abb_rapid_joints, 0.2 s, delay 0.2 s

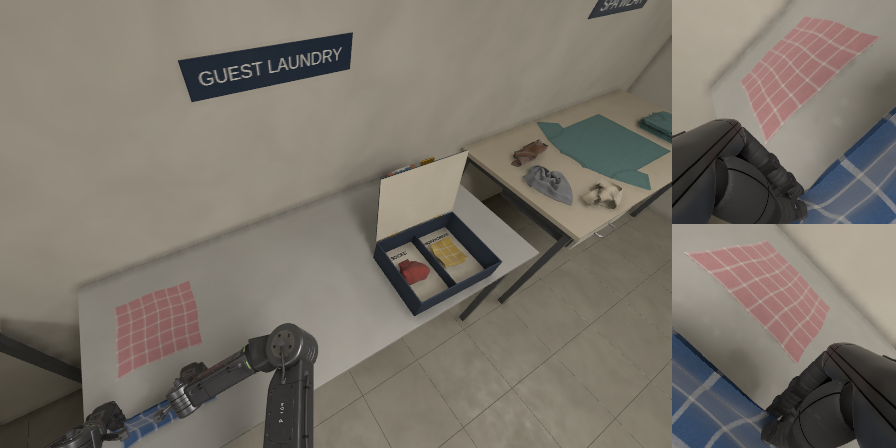R joints 97 32 -118 117 48 -66 98, 480 -78 93, -8 -1 -100, 100 3 -8, 0, tips 12 28 105, 18 41 105, 3 40 106, -10 38 102, -23 40 92. L joints 101 40 -123 120 47 -61 96, 480 121 94, -8 0 -100, -100 3 8, 0, tips 13 -28 105, 18 -39 105, 3 -42 105, -11 -38 102, -24 -40 92. Torso joints 721. Base. Camera 119 -304 1116, 54 -33 -77, -47 -88 5
T_ROB_R: MoveAbsJ [97.1,32.3,-118.3,117.4,48.3,-66.1,97.9], vmax, fine, tool0;
T_ROB_R: g_MoveTo 0.0;
T_ROB_R: Set_thumb [12.3,28.3,105.2];
T_ROB_R: Set_index [17.9,40.7,105.0];
T_ROB_R: Set_middle [2.9,40.1,106.0];
T_ROB_R: Set_ring [-10.4,38.4,102.3];
T_ROB_R: Set_little [-23.3,39.7,92.1];
T_ROB_L: MoveAbsJ [100.6,39.7,-122.8,120.4,46.8,-61.4,95.5], vmax, fine, tool0;
T_ROB_L: g_MoveTo 0.0;
T_ROB_L: Set_thumb [12.5,-28.1,105.4];
T_ROB_L: Set_index [17.7,-39.5,104.6];
T_ROB_L: Set_middle [3.3,-41.9,105.4];
T_ROB_L: Set_ring [-11.0,-37.9,102.1];
T_ROB_L: Set_little [-23.6,-39.6,91.8];
Set_torso [721.1];
Set_base [0.0,0.0,0.0];

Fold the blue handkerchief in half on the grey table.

T_ROB_R: MoveAbsJ [95.4,29.2,-119.4,106.7,51.8,-59.7,92.1], vmax, fine, tool0;
T_ROB_R: Set_thumb [13.5,43.9,100.3];
T_ROB_R: Set_index [17.2,36.0,103.0];
T_ROB_R: Set_middle [3.6,35.1,103.5];
T_ROB_R: Set_ring [-10.3,38.2,102.2];
T_ROB_R: Set_little [-23.6,40.5,92.0];
T_ROB_L: MoveAbsJ [98.4,35.9,-123.4,109.7,50.6,-55.4,90.2], vmax, fine, tool0;
T_ROB_L: Set_thumb [13.5,-44.4,100.3];
T_ROB_L: Set_index [16.8,-33.2,101.9];
T_ROB_L: Set_middle [3.6,-38.9,104.0];
T_ROB_L: Set_ring [-11.0,-37.8,102.1];
T_ROB_L: Set_little [-23.5,-39.6,91.8];
Set_torso [719.2];
Set_base [0.0,0.1,0.0];
